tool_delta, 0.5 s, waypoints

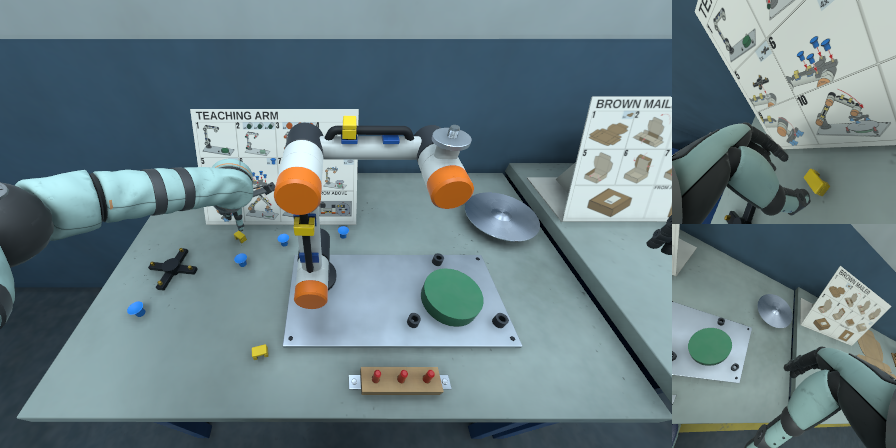R 347 226 164, -19 94 -28, 53 34 77, 81, tips 13 -10 103, 18 89 104, 3 90 105. L -254 492 478, -1 100 -1, 71 0 -70, 26, tips 13 -13 104, 13 -66 105, 5 -37 62. Base. Head 0 36. Camera 553, 0 72 69, 100 0 0

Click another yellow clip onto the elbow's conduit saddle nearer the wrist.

R500500500t500500500i500500500 L501497548500500489501t499499500i500501500m500500499 B500500500
